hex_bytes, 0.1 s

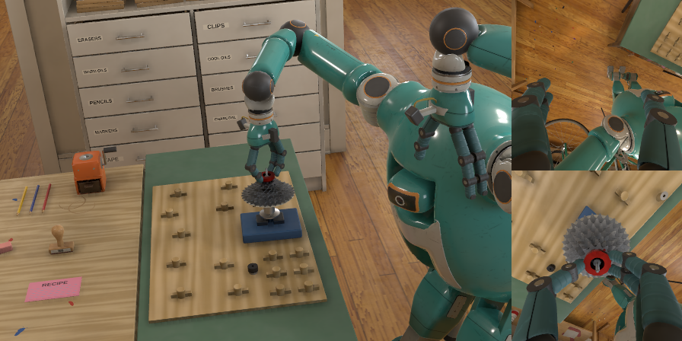R -41 915 1697, 2 100 1, 69 -2 72, 32, tips 0 -25 145, 12 25 146, -12 24 146. L 269 622 1127, 0 100 0, -42 0 91, 126, tips 0 75 145, 12 -74 147, -12 -74 147. Base. Camera 1092, -3 47 88, 100 7 0

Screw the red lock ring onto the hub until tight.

7FE7FE816800800800DE1800800800800800800800800800800800800800800800000800800800800800800800800800800800800
